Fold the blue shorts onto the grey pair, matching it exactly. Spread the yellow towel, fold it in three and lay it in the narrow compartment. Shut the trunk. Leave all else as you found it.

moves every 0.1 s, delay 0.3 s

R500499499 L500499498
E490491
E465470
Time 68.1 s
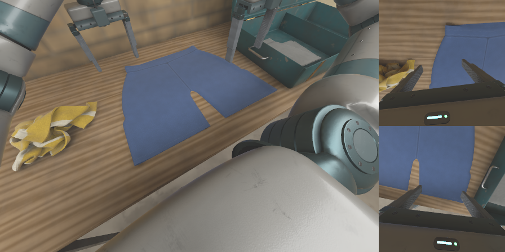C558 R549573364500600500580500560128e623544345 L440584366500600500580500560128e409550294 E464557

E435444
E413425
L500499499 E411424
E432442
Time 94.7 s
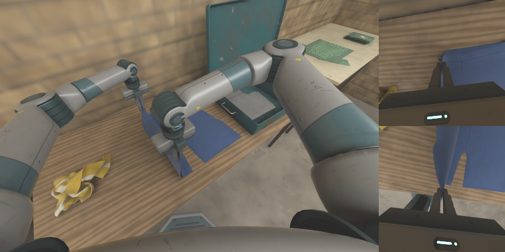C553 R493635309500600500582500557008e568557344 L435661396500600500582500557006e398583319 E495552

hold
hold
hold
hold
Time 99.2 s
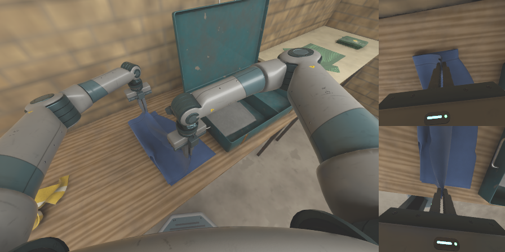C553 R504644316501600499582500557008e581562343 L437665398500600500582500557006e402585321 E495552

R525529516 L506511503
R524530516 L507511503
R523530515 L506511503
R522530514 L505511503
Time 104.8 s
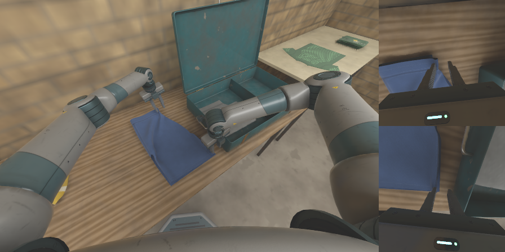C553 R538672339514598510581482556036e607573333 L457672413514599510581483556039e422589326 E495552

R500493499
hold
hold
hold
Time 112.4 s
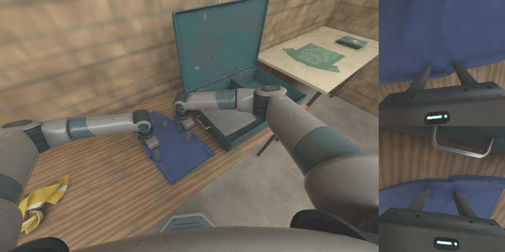C553 R496682366500600500557500418074e573590339 L457682339500600500557500418074e382596305 E495552

R501503498500500500495 L500502499500500500494
hold
hold
hold
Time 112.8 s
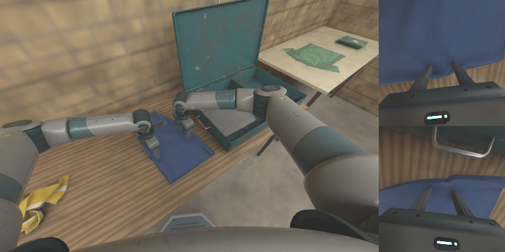C553 R496682366500600500557500418066e573590339 L457682339500600500557500418067e382595304 E495552

R501503498500500500493 L500502499500500500493
hold
hold
hold
R501503499500500500493 L500502499500500500494
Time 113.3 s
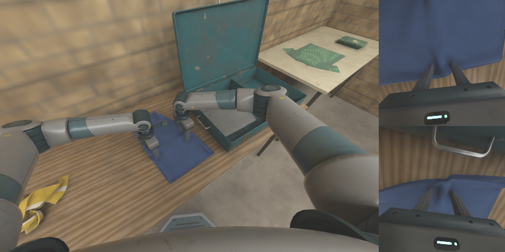C553 R496682366500600500557500418055e573590339 L457682339500600500557500418054e382595304 E495552

hold
hold
hold
R501504499500500500493 L500502499500500500493
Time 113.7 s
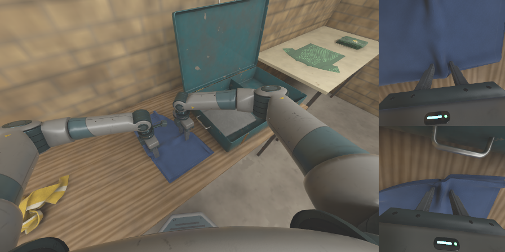C553 R496682366500600500557500418049e573590339 L457682339501600500557500418049e382595304 E495552

hold
R501503499
hold
R501503499500500500494 L500503499500500500494
hold
L500502498
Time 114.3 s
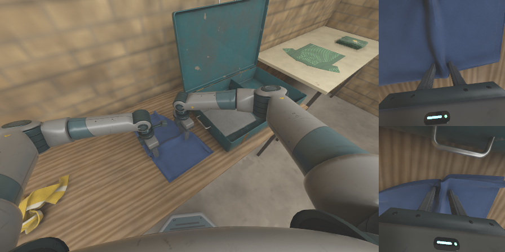C553 R496682366500600500557500418042e573590339 L457682339501600500557500418042e382596304 E495552

hold
R502503499500500500493 L500502499500500500492
hold
hold
hold
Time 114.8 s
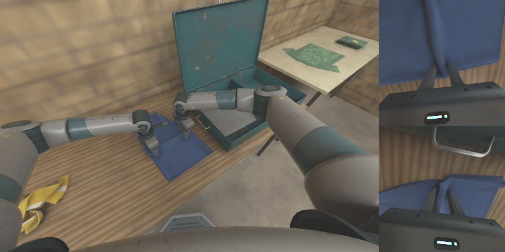C553 R496682366500600500557500418031e573590339 L457682339501600500557500418029e381596304 E495552

R501503499500500500493 L500502499499500501494
hold
R501504499 L500503499
L500502499500500500500
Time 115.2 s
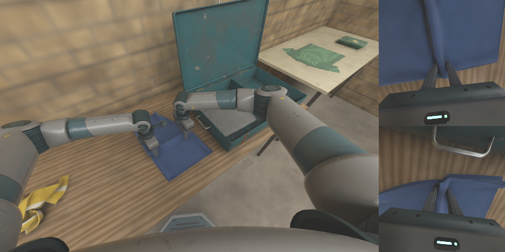C553 R496682366500600500557500418024e573590339 L457682339501600500557500418024e381596304 E495552

R501503499500500500492 L500502499500500500493
hold
hold
hold
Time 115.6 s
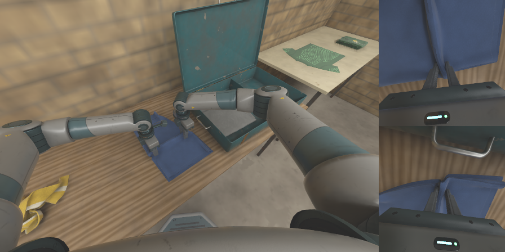C553 R496682366500600500557500418018e573590339 L457682339500600500557499418018e382596305 E495552

R501504499500500500493 L500503499500500500493
L500502499
R502503499500500499494
R502503499500500499494
L500502499500500500493
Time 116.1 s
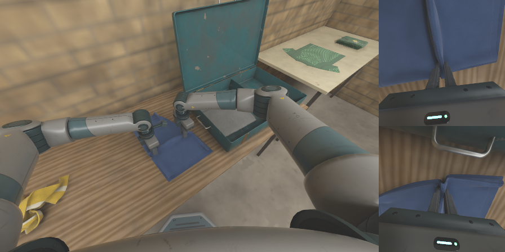C553 R496682366500600500557501418013e573590339 L457682339501600500557499418013e382596304 E495552

R502504498 L500502499500500500493
hold
R502503498499500500504
R502503498499500500490 L499502499500500501495
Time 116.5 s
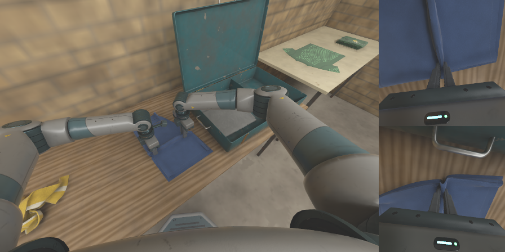C553 R496682366500600501557500418011e573590339 L457682338501600500557499418010e382596304 E495552

hold
hold
hold
R502504498
L500503500
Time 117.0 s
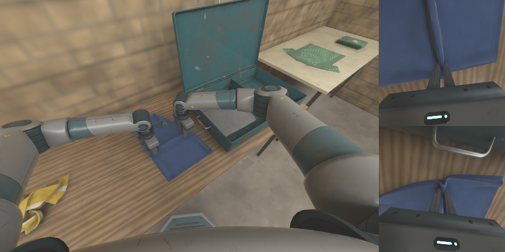C553 R496682366500600500557500418010e573590339 L457682338501600500557499418009e382596304 E495552

hold
hold
R502503498 L499502499
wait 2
R502501498 L499500499
R502498498 L499497499
R502494499 L499493500
R502490499 L500489499
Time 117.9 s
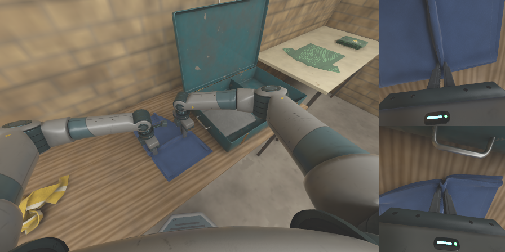C553 R496682366500600500557500418010e573590339 L457682338501600500557499418009e382596304 E495552

R501485499 L500485499
R501481499 L501482498
R501478499 L501479499
R501476499 L501476499
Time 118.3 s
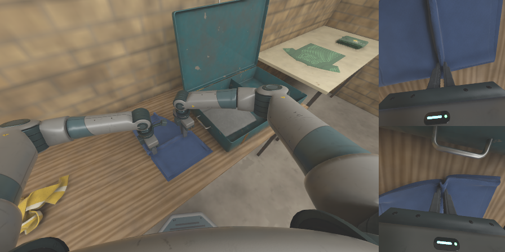C553 R496679365500600500557500418009e574588339 L457679338500600500557500418009e381594304 E495552

R501474499 L500473499
R501472499 L501471498500500500500
R501469499 L501469499
R501466499 L500467499
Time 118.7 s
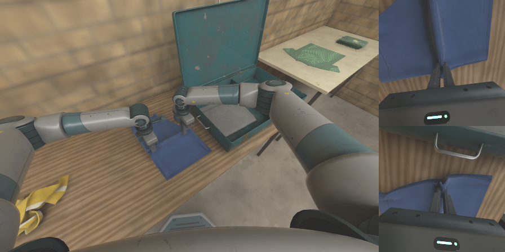C553 R496673365500600500557500418009e575586340 L457673338500600500557500418009e381592305 E495552

R501465499 L500465499
R500463499 L500463499
R500461499 L501461499e498477506
R500460500 L501460498500500501500
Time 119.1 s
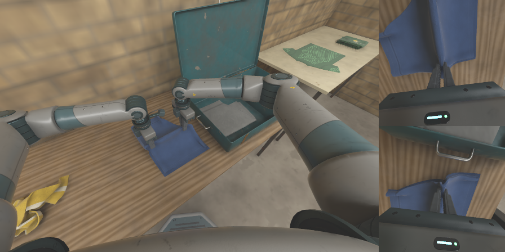C553 R496663365500600500557500418009e577580341 L457662338501600500557500418009e379587306 E495552

R501459499 L501459498
R501458499 L501458499
R501457499 L501457499
R501457499 L500457499
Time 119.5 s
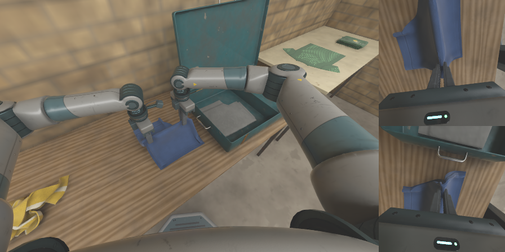C553 R496650365500600500557500418009e578573342 L457650338500600500557500418009e378580307 E495552

R501457499500501499500 L500457499
R500456500 L500457499
R500457501 L500457500
R499457501 L499457501
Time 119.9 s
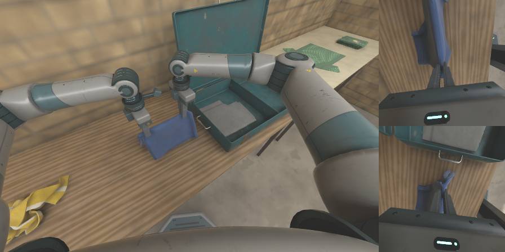C553 R496636365500600500557500418009e578565343 L457636338500600500557500418009e378572309 E495552

R499458502 L499458502
R498459503 L498459502
R497460504e494485500 L498460503e501475502
R497462504e491478500 L497461503
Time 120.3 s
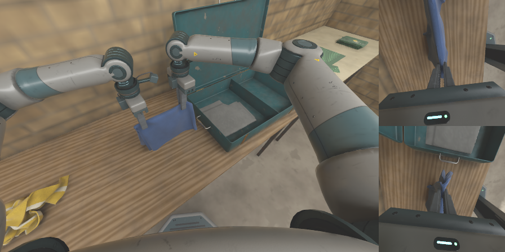C553 R496622366500600500557500418009e578557343 L457622338500600500557500418009e378565310 E495552

R497463504 L497463504
R497465504 L497464504
R497466504 L497466504e500474499
R497469504 L497469504e500471498
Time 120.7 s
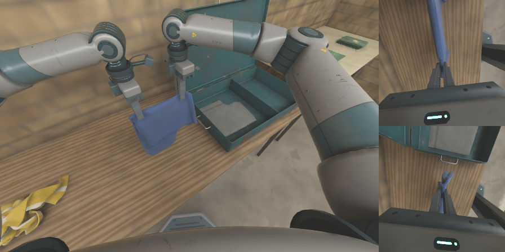C553 R495609368500600500557499418009e576550344 L456609340500600500557500418009e378556310 E495552

R498471504 L497471504e499473497
R498473504 L498473503e500480498
R498476503 L498476503e502483499
R498479502 L498478502e503482499
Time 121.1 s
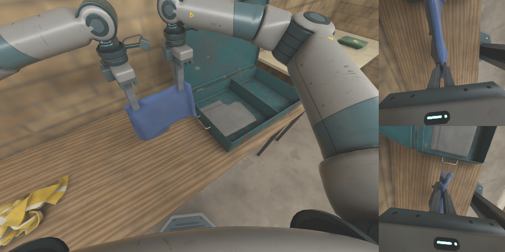C553 R493598369501600500557499418009e574543343 L455598342500600500557500418009e378548310 E495552

R499482502 L498481502e501480497
R499484502 L499484501e501482497
R500487501 L499487501e502485498
R500490501 L500490501e501492499
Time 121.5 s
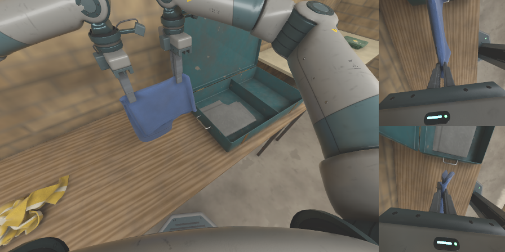C553 R492590371501600500557499418009e571538343 L454590343500600500557500418009e378541309 E495552

R501493500 L500493500
hold
hold
hold
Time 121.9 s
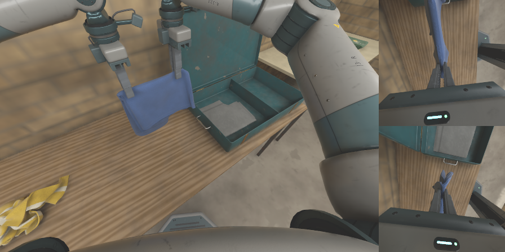C553 R492586372501600500557499418009e570535342 L453586344500600500557500418009e378534308 E495552

hold
hold
hold
L502499498
